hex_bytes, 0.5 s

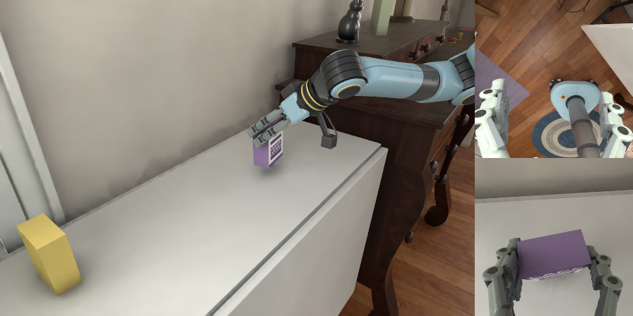R 62 333 697, -54 70 47, 66 1 75, 77. L -72 261 -53, 0 100 0, -8 0 100, 104. Camera 1304, -1 50 87, 100 1 0

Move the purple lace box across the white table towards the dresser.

75FA8C8C062D7F79CD5A5800800800800800800000
